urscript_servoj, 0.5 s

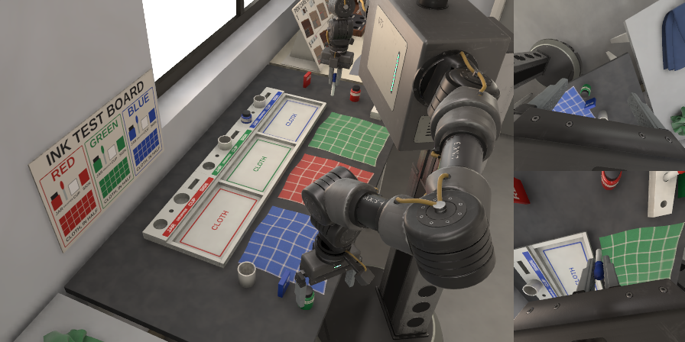R joints -1 107 -87 123 -2 -16 32, 82 -577 147, 0 0 -100, -86 50 0, 15. L joints 101 67 -125 135 -68 -15 -97, 328 401 222, 0 0 -100, 94 33 0, 110. Torso joints 876. Base. Camera 535 998 1075, -8 -76 -65, -99 10 0
servoj([-0.0190, 1.8640, -1.5097, 2.1410, -0.0394, -0.2775, 0.5569]) # right
rq_move(221) # right
servoj([1.7590, 1.1721, -2.1894, 2.3503, -1.1910, -0.2532, -1.6963]) # left
rq_move(0) # left
set_torso([0.876])
set_base([0.000, 0.000, 0.0000])

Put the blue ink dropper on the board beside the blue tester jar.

servoj([0.0609, 1.7731, -1.0866, 2.0437, -0.5458, -0.2050, 0.7601]) # right
rq_move(227) # right
